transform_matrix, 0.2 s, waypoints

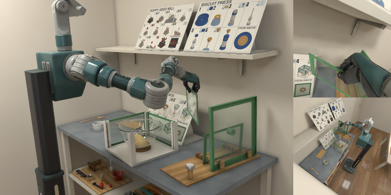R 629 -267 362, 31 24 -92, 86 -48 17, 0, tips 16 38 124, 21 54 125, 4 53 125, -13 50 121, -27 54 109. Base. Camera -548 -1362 710, 60 76 -23, 77 -63 -5
matrix: 0.404 0.860 0.312 0.629 0.844 -0.482 0.237 -0.267 0.354 0.168 -0.920 0.362; gripper: 0.000; thumb: 0.016 0.038 0.124; index: 0.021 0.054 0.125; middle: 0.004 0.053 0.125; ring: -0.013 0.050 0.121; little: -0.027 0.054 0.109
base: 0.000 0.000 0.000

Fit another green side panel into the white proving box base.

matrix: 0.254 0.932 0.259 0.618 0.899 -0.326 0.294 -0.249 0.358 0.158 -0.920 0.379; thumb: 0.016 0.047 0.121; index: 0.021 0.051 0.124; middle: 0.004 0.051 0.124; ring: -0.012 0.050 0.120; little: -0.027 0.055 0.109
